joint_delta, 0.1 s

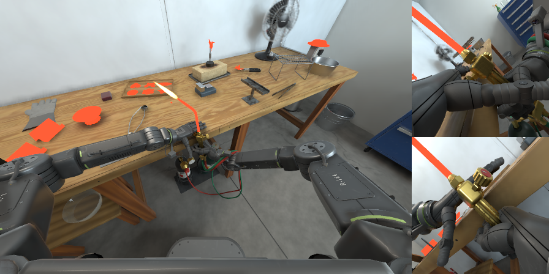R joints 67 24 -119 77 -116 -46 -84, 488 70 737, -32 95 5, 95 32 7, 0, tips 19 54 91, 17 37 54, 5 33 53, -8 31 50, -18 29 46. L joints 62 48 -84 105 47 -20 23, 543 59 750, 27 -32 -91, -58 69 -42, 81, tips 89 15 58, 22 -121 82, 4 -129 86, -15 -122 82, -33 -103 72. Torso joints 573. Base. Head 0 49. Camera 133 1 1240, 66 0 -75, 0 -100 0

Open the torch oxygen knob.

R495496500491498496498500t501510493i500501498m500501499r500503498l500502498 L499500500499500501500500t500500500i499500500m500500500r500499499l500501500
